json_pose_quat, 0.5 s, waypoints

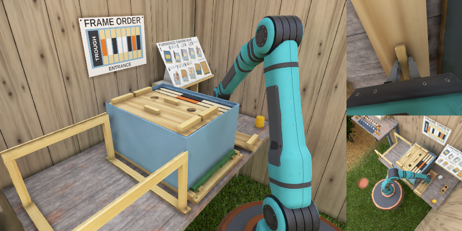R 517 -485 53, 0 0 -100, 10 99 0, 22. Base. Camera 95 644 716, 50 -75 -44, -83 -55 -1
{"arm": {"position": [0.517, -0.485, 0.053], "rotation": [0.000, -0.050, -0.999, 0.002], "gripper": 0.022}, "base": [0.000, 0.000, 0.000]}

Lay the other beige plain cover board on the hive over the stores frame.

{"arm": {"position": [0.509, -0.476, 0.264], "rotation": [-0.009, -0.063, -0.998, 0.022], "gripper": 0.012}}
